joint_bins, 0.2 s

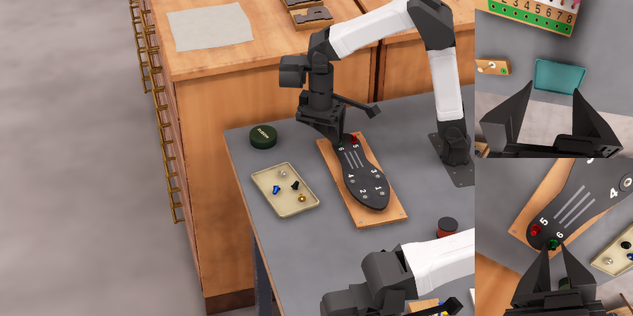R joints -18 12 106 62 90 15, 328 -374 834, 0 0 -100, 54 84 -1, 25. L joints 0 24 78 77 88 2, 396 295 889, 1 -4 -100, -4 100 -4, 75. Camera 725 1032 2048, -8 -75 -66, -99 16 -6

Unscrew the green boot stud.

118 123 136 126 128 205 86 128 128 128 128 128 128 255
